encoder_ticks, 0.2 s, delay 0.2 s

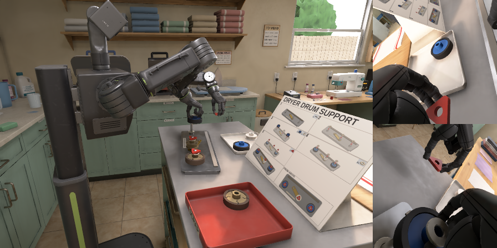R joints 117 6 -118 109 -108 73 -64, 477 35 109, 0 -1 -100, 98 -18 0, 10, tips 14 24 90, 15 55 91, 6 38 53, -9 35 47, -18 35 43. L joints 91 20 -94 52 124 -67 -60, 633 66 111, 0 0 -100, -10 99 0, 29, tips 13 -18 105, 20 -60 106, 5 -60 105, -9 -36 47, -18 -35 43. Torso joints 715. Base. Camera -36 -900 434, 42 85 -31, 90 -45 -1
3378,2118,711,3286,824,2878,1323,10,14,24,90,15,55,91,6,38,53,-9,35,47,-18,35,43,3086,2279,978,2637,3464,1288,1366,29,13,-18,105,20,-60,106,5,-60,105,-9,-36,47,-18,-35,43,715,0,0,2048

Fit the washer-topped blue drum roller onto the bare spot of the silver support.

3373,2049,683,3255,828,2854,1367,0,15,30,88,16,49,89,6,38,53,-9,35,47,-18,35,42,3085,2279,978,2636,3464,1288,1365,14,13,-28,103,19,-56,105,5,-55,104,-9,-35,47,-18,-35,43,716,0,0,2048
